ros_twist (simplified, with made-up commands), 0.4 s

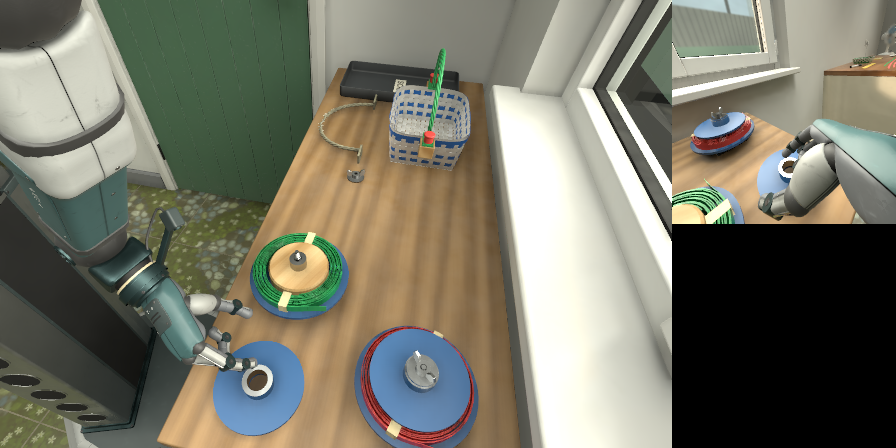R 371 -198 70, 72 11 -68, 13 -99 -2, 39, tips 15 10 124, 15 84 126, 6 44 74. Camera 471 -427 552, 8 66 -75, 99 -10 1

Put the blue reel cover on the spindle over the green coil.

twist: {linear: {x: -0.023, y: -0.092, z: -0.041}, angular: {x: -0.03, y: 0.02, z: -0.19}}
gripper: {position: 0.039}
thumb: {thumb_x: 0.000, thumb_y: 0.000, thumb_z: 0.000}
index: {index_x: 0.000, index_y: 0.000, index_z: 0.000}
middle: {middle_x: 0.000, middle_y: 0.000, middle_z: 0.000}
